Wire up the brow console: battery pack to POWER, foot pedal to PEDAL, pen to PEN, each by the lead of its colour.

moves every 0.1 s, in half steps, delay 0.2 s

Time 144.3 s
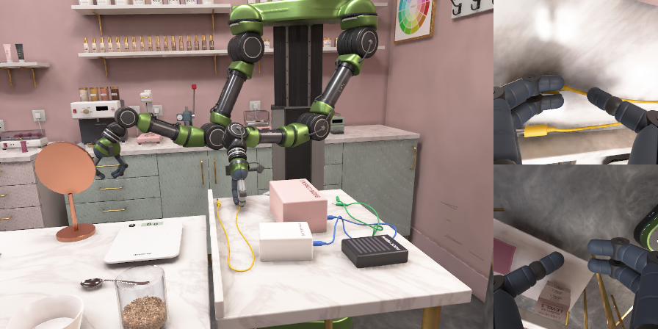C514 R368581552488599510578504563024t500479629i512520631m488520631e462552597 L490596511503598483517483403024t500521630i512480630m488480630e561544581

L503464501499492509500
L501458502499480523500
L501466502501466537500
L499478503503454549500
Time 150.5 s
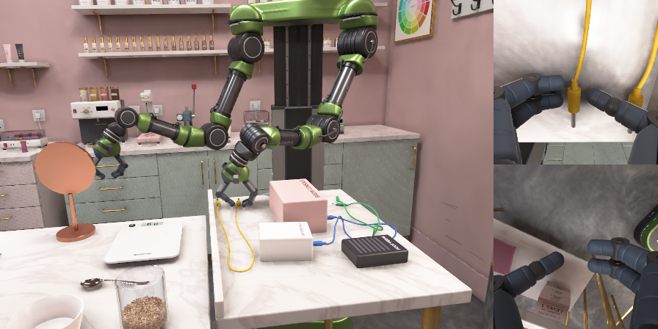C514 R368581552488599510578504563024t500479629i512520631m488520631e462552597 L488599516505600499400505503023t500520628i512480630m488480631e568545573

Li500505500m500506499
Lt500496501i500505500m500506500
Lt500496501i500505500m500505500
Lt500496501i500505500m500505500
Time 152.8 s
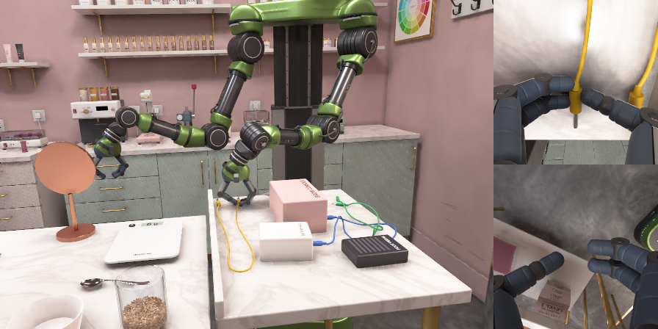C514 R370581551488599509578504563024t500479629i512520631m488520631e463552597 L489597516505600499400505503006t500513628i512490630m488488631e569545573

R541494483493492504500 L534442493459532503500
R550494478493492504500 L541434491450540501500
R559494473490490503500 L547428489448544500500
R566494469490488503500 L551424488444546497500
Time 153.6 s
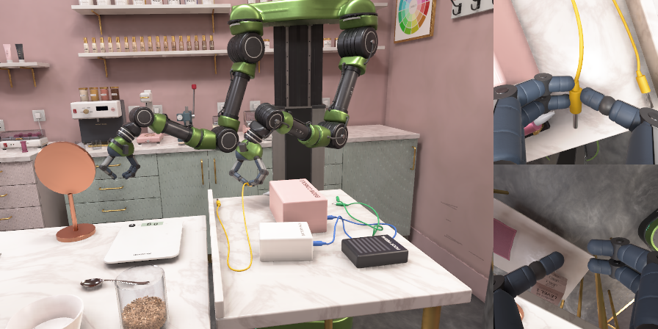C514 R384580543484599499571512570024t500479629i512520631m488520631e475557601 L499578512496589454408515536006t500513628i512490630m488488631e581554585

R578494462489484499500 L560422483443544480500
R578492462489484499500 L559422481445544478500
R576492463489482499500 L561422481446544475500
R578494462489482497500 L562424478445542473500
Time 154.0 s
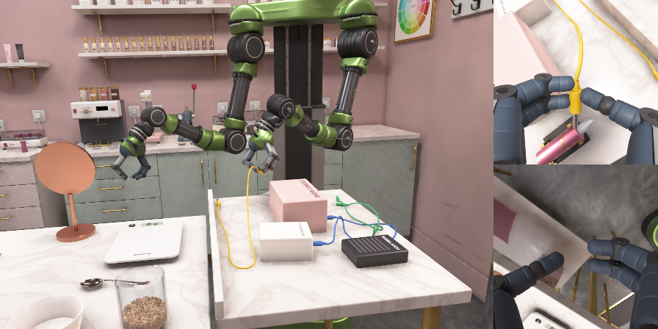C514 R398579536484598491564517575024t500479629i512520631m488520631e482559603 L509564508488569429423539551006t500513628i512490630m488488631e587557590

R576494463489482497500 L564426477447542471500
R578494462489482497500 L566428477448542468500
R576494463491482497500 L567430474449542466500
R576494463491482497500 L569432474449540464500
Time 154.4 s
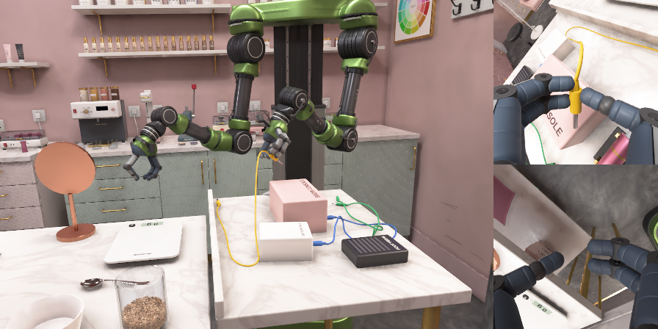C514 R408578531486598485557521579024t500479629i512520631m488520631e487560606 L517553504480551417441561552006t500513628i512490630m488488631e593559593

R576492463491482497500 L569436472451540463500
R576494463491480497500 L571438471452540461500
R576492463490480495500 L572444471453540458500
R576494463490480495500 L572446471454538456500
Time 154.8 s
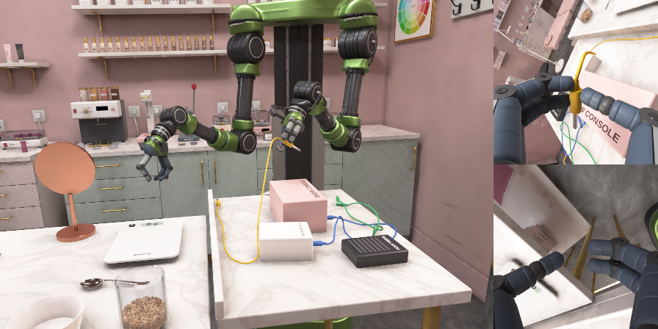C514 R420578525489597479549524584024t500479629i512520631m488520631e491561609 L528542500468533411466584543006t500513628i512490630m488488631e598560595

R576494463490480495500 L571456471458538453500
R576494461492480494500 L567464472460538452500
R576492461492480494500 L565474473463540449500
R576492461492480494500 L560482477465540448500
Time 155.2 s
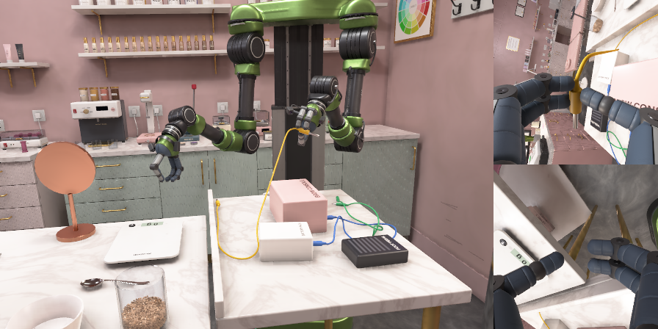C514 R432577518494596473541527587024t500479629i512520631m488520631e494561610 L538534495455521413496597525006t500513628i512490630m488488631e600560595

R576494463492480494500 L557492480468540447500
R576494463492480494500 L553502483472542446500
R576494463492480494500 L548512485476542445500
R576494463491480492500 L542522487478542444500
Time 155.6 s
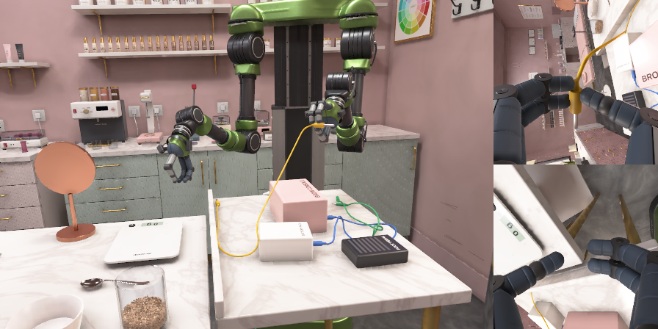C514 R444576512500595469532530590024t500479629i512520631m488520631e495561611 L547531491442519421526596504006t500513628i512490630m488488631e602560593

R576494461493480492500 L536530488480544443500
R574494462493480492500 L535538491484546444500
R574492462493480492500 L531548492487546445500
R574492462494480494500 L526554496489548445500
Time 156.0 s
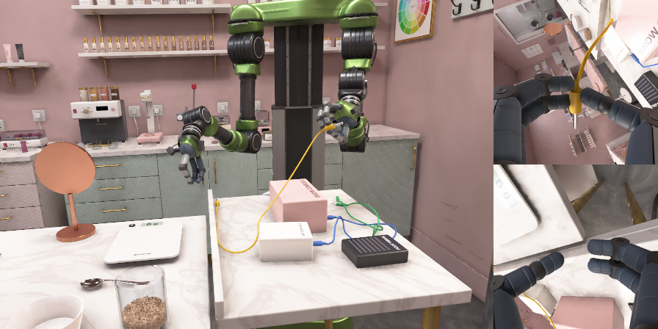C514 R458575505508593465522533592024t500479629i512520631m488520631e495561611 L554536488431532435555581481006t500513628i512490630m488488631e603559590

R576494463493482492500 L522560497491548446500
R576494463493482492500 L520562498493550446500
R574494462495482491500 L518566498496552447500
R574492462495480491500 L516570499496552447500
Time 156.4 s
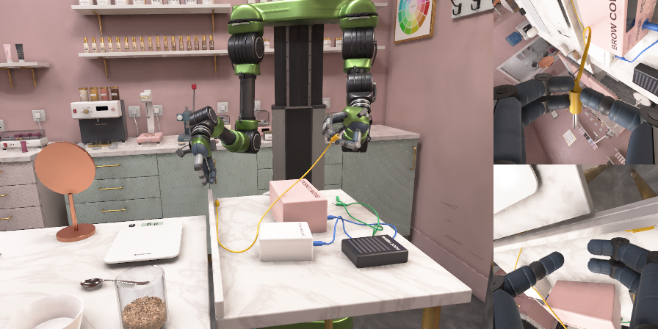C514 R469574498515592463514535593024t500479629i512520631m488520631e495561609 L558545488428550452569561461006t500513628i512490630m488488631e603559588

R574492462495480491500 L515572500496554449500
R576494461495482491500 L513572500498554448500
R576494461495482491500 L513572500499554450500
R576494461495482491500 L511574501501556451500
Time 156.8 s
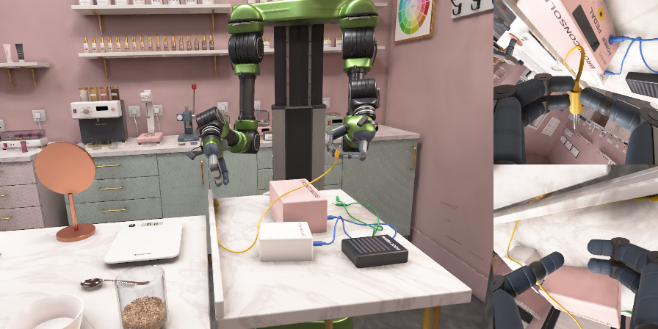C514 R480574493522590463507536593024t500479629i512520631m488520631e495561606 L560556488433567469569543442006t500513628i512490630m488488631e603558585

R574494462495482491500 L509574501502556453500
R574494462498482492500 L507574502504556453500
R572494462498484492500 L505576503504558453500
R567494466498484492500 L505576503504558455500
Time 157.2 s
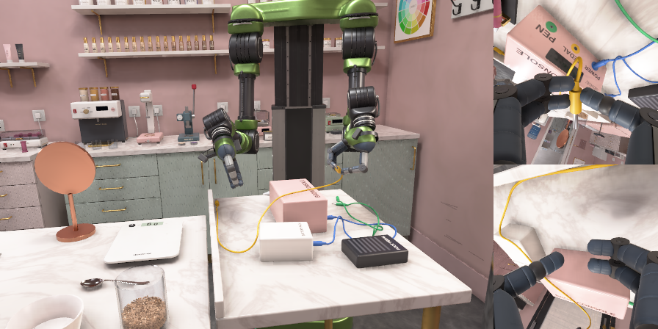C514 R493573485531588464498538592024t500479629i512520631m488520631e495560601 L562569488449585491555525420006t500513628i512490630m488488631e601557581

R562494470498486492500 L505576503507558456500
R555494474499488492500 L505574503508558458500
R545494477500490494500 L503572503508558460500
R538494482500492494500 L501566504507554464500
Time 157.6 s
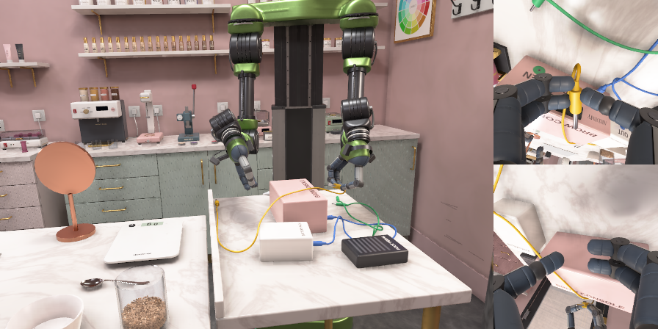C514 R502572481536587466493539592024t500479629i512520631m488520631e495559596 L563580488468595505536517408006t500513628i512490630m488488631e599556578

R531496486499494496500 L501558504507546468500
R525496488499496496500 L501548504506538473500
R518498492499496498500 L501530502505526482500
hold
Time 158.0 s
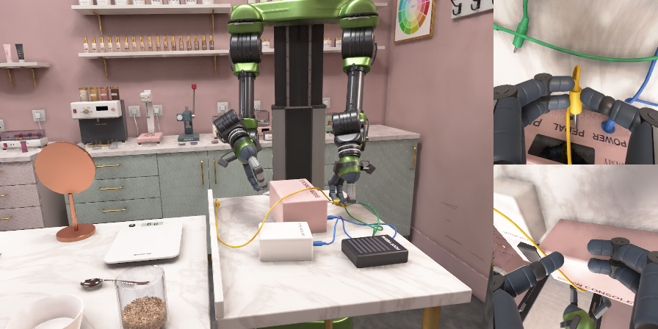C514 R509572477541585468490539591024t500479629i512520631m488520631e495558593 L564592489492598516509517402006t500513628i512490630m488488631e596555576

R504498501
hold
hold
hold
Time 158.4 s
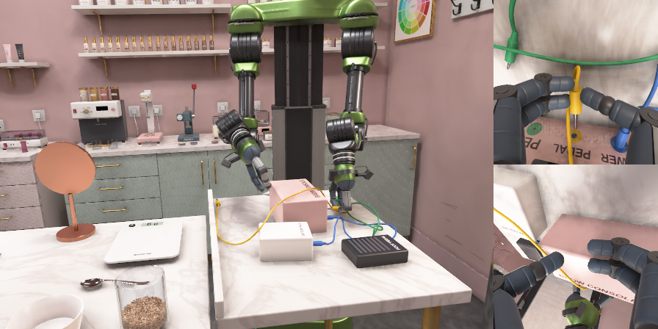C514 R510572476541585468489539591024t500479629i512520631m488520631e495558592 L564594489498598518504518402006t500513628i512490630m488488631e595554575

hold
L501500502
R499500503
L499500503
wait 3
R503522503506500498500 L494500502499502498500
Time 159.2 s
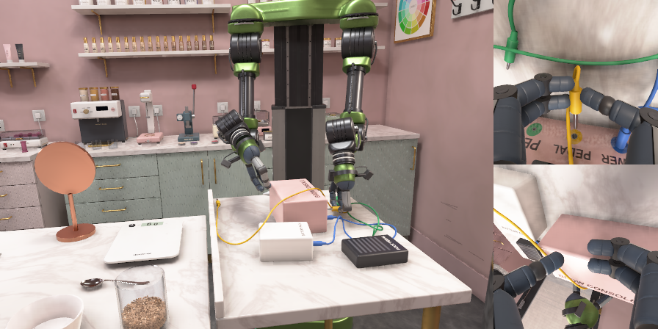C514 R510572476541585468489539591024t500479629i512520631m488520631e495558592 L563594489497598518504518402006t500513628i512490630m488488631e595554575

R505546503512500498500 L487500500
R506572505518500498500 L481498500497504497500
R508586504522500497500 L479498498497506497500
R508584504518500498500 L485498499
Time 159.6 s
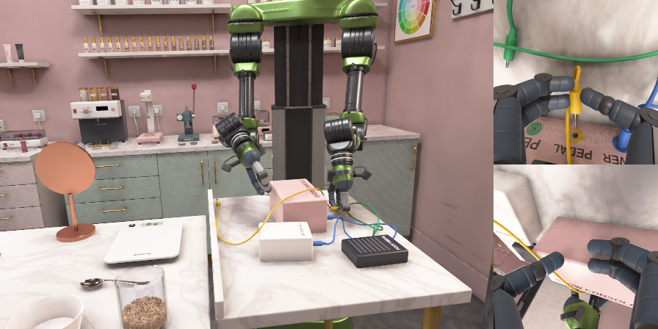C514 R510577477542586472489535593024t500479629i512520631m488520631e495558592 L562594489499598518503518402006t500513628i512490630m488488631e595554574

R508576504514500498500
R508564504
R508554504
R508536504
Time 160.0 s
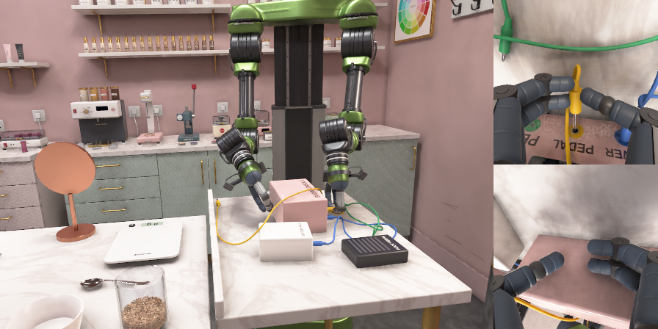C514 R511590477543588480490527596024t500479629i512520631m488520631e495558590 L560594488500599517501517401006t500513628i512490630m488488631e594554574

R507518502
hold
hold
R503500501
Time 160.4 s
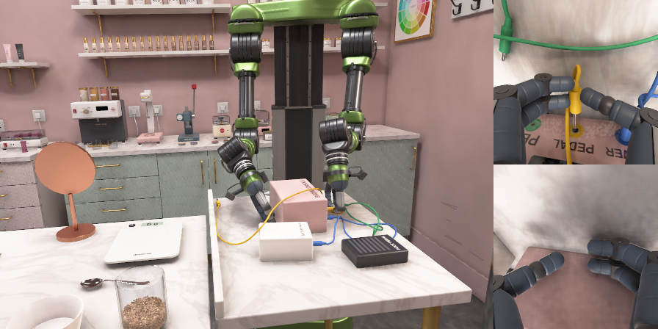C514 R512595477543588481490526596024t500479629i512520631m488520631e496558591 L560594488500599517501517401006t500513628i512490630m488488631e594554574

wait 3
L499498503
L496498501
L492498501
L492498501
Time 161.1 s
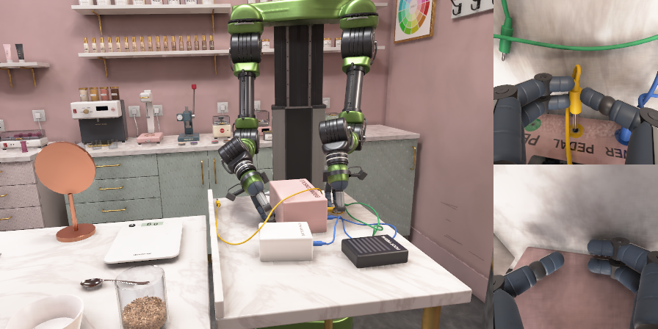C514 R513595477543588481490526596024t500479629i512520631m488520631e496558591 L560594488500599517501517401006t500513628i512490630m488488631e594554574

L490498501
L487498500
L485498500
L485498500
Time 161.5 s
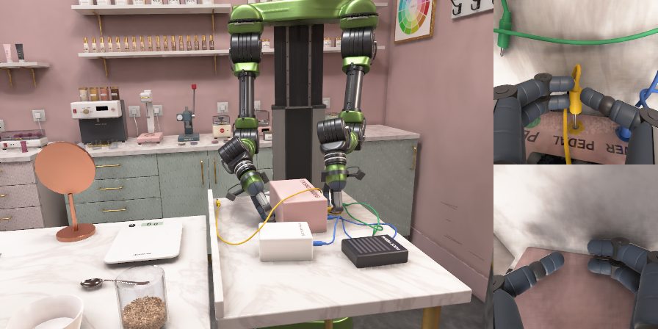C514 R513595477543588481490526596024t500479629i512520631m488520631e496558591 L558594488500599517501517401006t500513628i512490630m488488631e593553573

L488500502
hold
hold
hold
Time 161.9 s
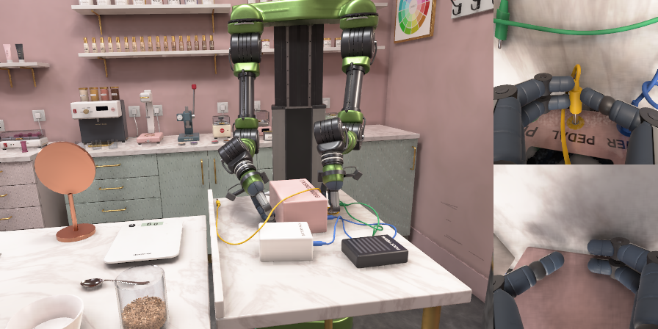C514 R513595477543588481490526596024t500479629i512520631m488520631e496558591 L556594488500599517501517401006t500513628i512490630m488488631e592553573

hold
L494498502t500490494i500508495m500510494
R501498504 L492498501t500487492i500510494m500513493
L487498500
R503500503 L485496500t500487492i500511494
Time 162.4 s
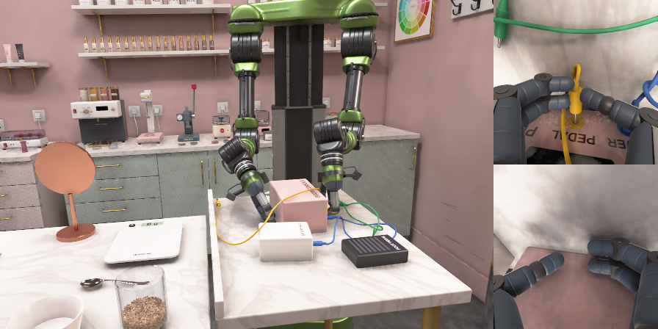C514 R513595477543588481490526596024t500479629i512520631m488520630e496558591 L556594488500599517501517401006t500512627i512490630m488489631e592553573

L485496500
L487496500
hold
R505498503m500501501 L492498501500500500500
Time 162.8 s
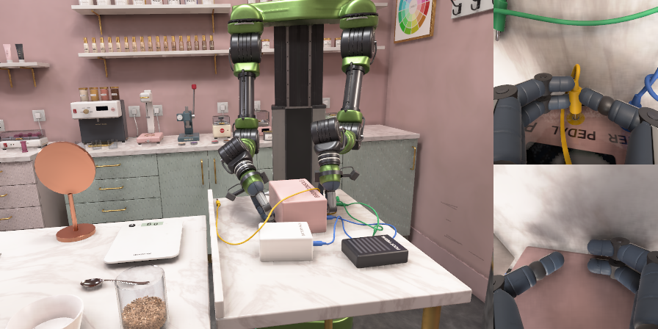C514 R512595477543588481490526596024t500479629i512520631m488519630e496558591 L554594488500599517501517401005t500511627i512490630m488489631e591552572

L494498502
hold
hold
R507498502 L492498501
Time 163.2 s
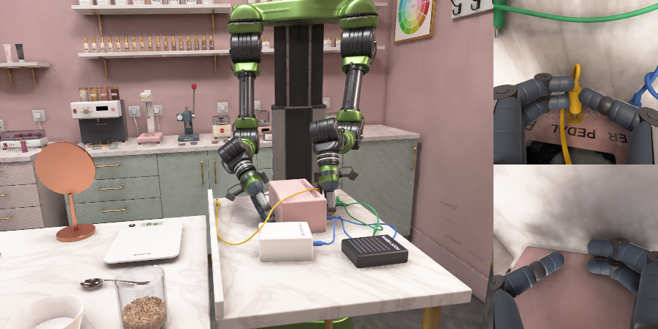C514 R512595477543588481490526596024t500479629i512520631m488519630e496558591 L553594488500599517502517401005t500511627i512490630m488488631e591552572

R509500503m500502501 L487498500
R511500503500502500500 L484496501
R514500504m500502502 L481496500
R514500504 L481496500
R514500504 L481498500
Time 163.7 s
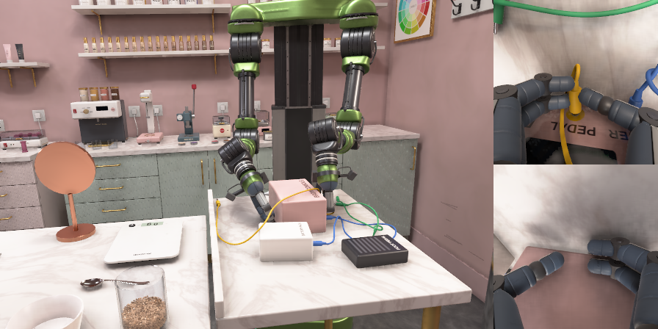C514 R513595477543588480490526596024t500479629i512520631m488520630e496558591 L552594487500599517502517401005t500511627i512490630m488488631e590552571

hold
hold
Rm500502503
hold
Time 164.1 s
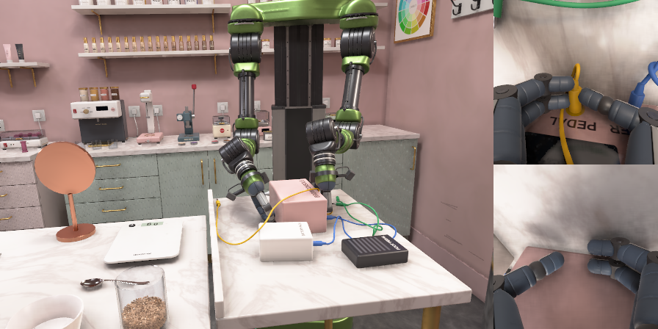C514 R513595477543588480490526596024t500479629i512520631m488519630e496558591 L551594487500599517502517402005t500511627i512490630m488488631e589551571

hold
R516500503m500503503 L486496502
R518500503 L485496500
Rm500503504 L484496501
R520500504m500504504
L482496502
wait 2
L481498500
Rm500505504
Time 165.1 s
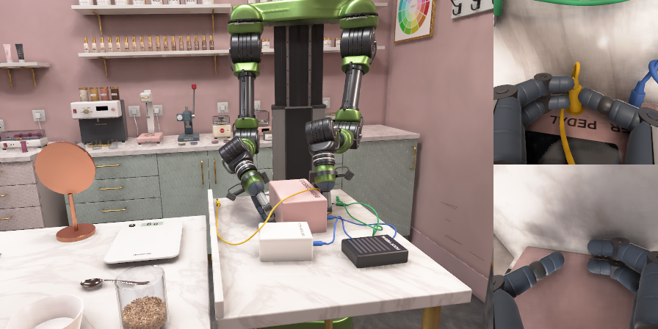C514 R513595477543588480489527596024t500479629i512520631m488519630e496558591 L550594487501598517502517402005t500511627i512490630m488488631e589551571

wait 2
Rm500505505 L492498502
L503498503
L514498504
Rm500506505 L520498504
R516500505 L518500505
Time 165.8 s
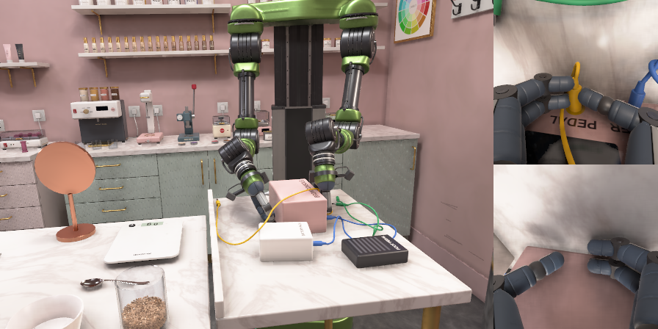C514 R513595477543588480489526596024t500479629i512520631m488519630e496558591 L551594487500599517502517401005t500511627i512490630m488488631e590552571

Rm500506504
hold
hold
hold
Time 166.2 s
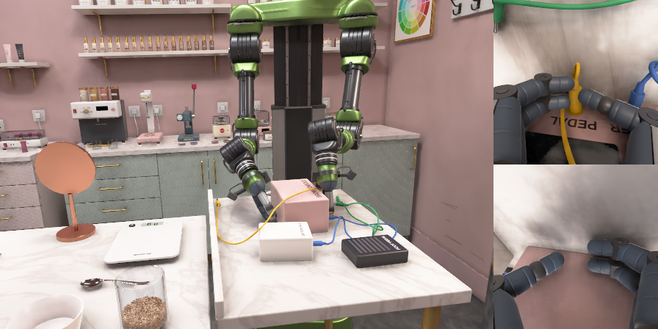C514 R514595477543588480490526596024t500479629i512520631m488520632e496558591 L553594487500599517501517401005t500511627i512490630m488489631e590552572

Rm500505502
hold
Rm500503501
Rm500502500
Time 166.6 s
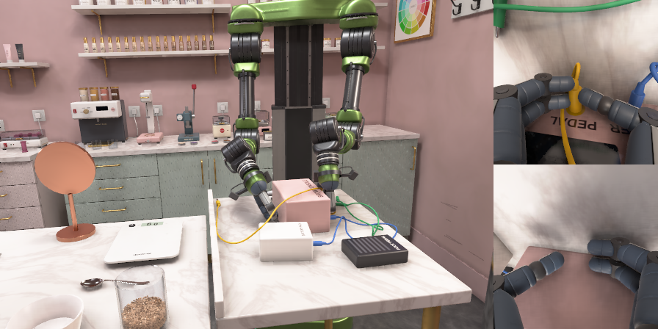C514 R515595478543588480490526596025t500479629i512520631m488522633e496558592 L553594488500599517501517401005t500511627i512490630m488488631e591552572

hold
R501500502m500501500 Lt500494496i500505496m500507495
R498496501m500501500 Lt500503501i500496499m500498498
R496482501496500501500m500501500 Lt500509502i500490500m500492499
R494468502490500501500m500500499 L503496501t500510503i500490501m500492500
R492458502488500502500m500498499 L504482499t500509502m500493500
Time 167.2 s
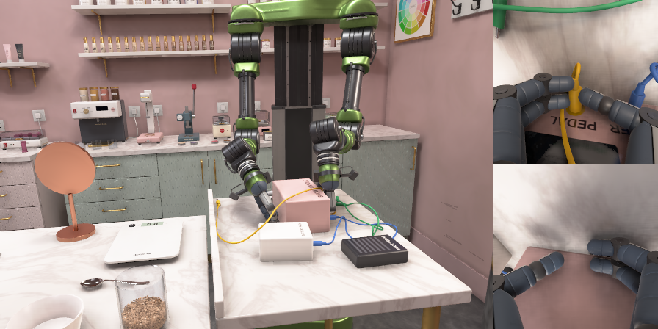C514 R515595478543588480490526596026t500479629i512520631m488523632e496558592 L553594488500599517501517401008t500513627i512488629m488487631e591552572

R494458502488500502500m500497499 L505466496t500504501
R496468501492500501500 L507456496t500501500i500499500m500499500
L507456496t500499500
L505470496
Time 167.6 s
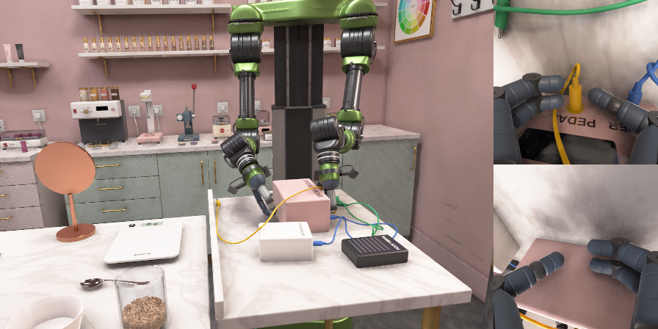C514 R514589478542587475490532594025t500479629i512520631m488521631e496559594 L554591487500599517501517401026t500522629i512480631m488479630e590552571

R501496502
hold
L501496502
hold
